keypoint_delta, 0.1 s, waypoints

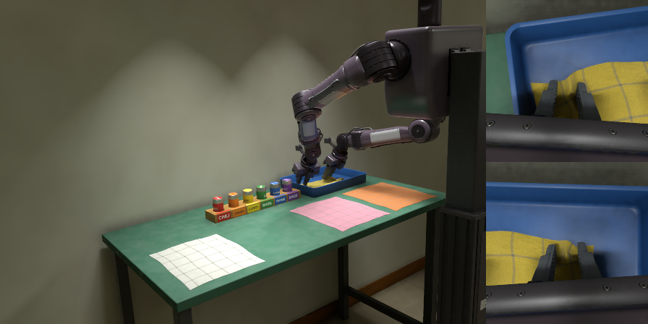R 359 565 2010, -35 86 38, 74 0 68, 29. L 227 569 1914, -19 85 49, 94 0 35, 26. Base. Camera 1412, -1 23 97, 100 6 0

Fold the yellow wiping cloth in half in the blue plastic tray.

R505501504493501493506501505 L496501498506500503492500498 B500500500
